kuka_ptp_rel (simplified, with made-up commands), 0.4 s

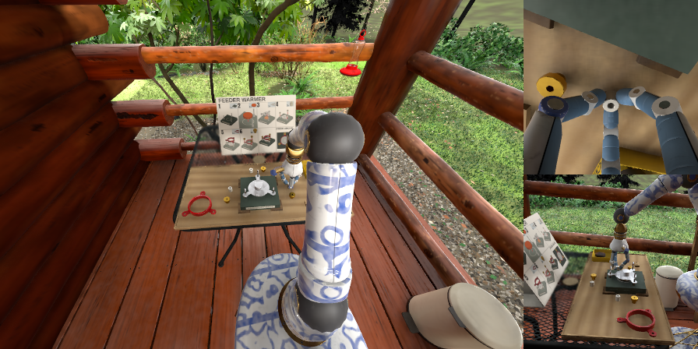R joints 9 27 -2 104 1 49 4, 509 -84 763, 1 -1 -100, 97 -26 1, 14, tips 0 -15 146, 14 8 146, -12 7 147. Torso joints 353. Camera 19 137 1378, 67 -12 -73, -18 -98 0

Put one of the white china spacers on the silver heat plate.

PTP_REL {A1 -1.05, A2 -5.76, A3 -0.02, A4 -2.00, A5 -0.35, A6 7.75, A7 1.21}
GRIP(0.2)
SET_thumb({thumb_x 0.0, thumb_y 3.2, thumb_z -2.0})
SET_index({index_x -3.5, index_y -1.3, index_z -1.9})
SET_middle({middle_x 2.4, middle_y -2.2, middle_z -2.0})
